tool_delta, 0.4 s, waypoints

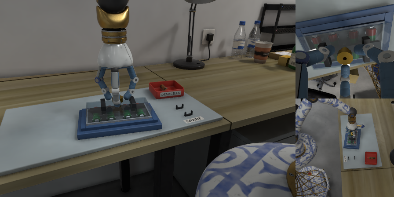R -81 237 530, 0 100 0, 90 1 -43, 40, tips 0 -28 146, 25 13 146, -23 15 146. Base. Camera 326, 0 41 91, 100 -1 0

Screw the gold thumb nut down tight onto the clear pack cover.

R500500494500500500504t500499500i501501500m497500500 B500500500
